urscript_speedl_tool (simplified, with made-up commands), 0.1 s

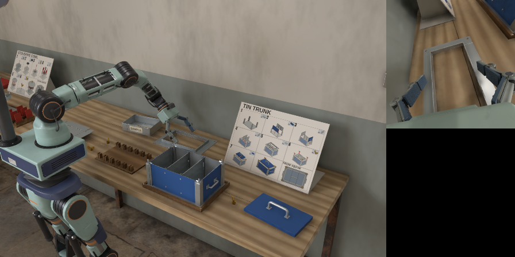R -62 937 1751, 59 71 -40, -57 1 -82, 138. Base. Camera 972, -1 45 89, 100 3 0

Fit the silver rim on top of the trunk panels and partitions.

speedl(in_tool([-0.032, -0.003, 0.030, 0.05, -0.02, 0.00]), a=5)
rq_move(1)
set_base([0.000, 0.000, 0.00])
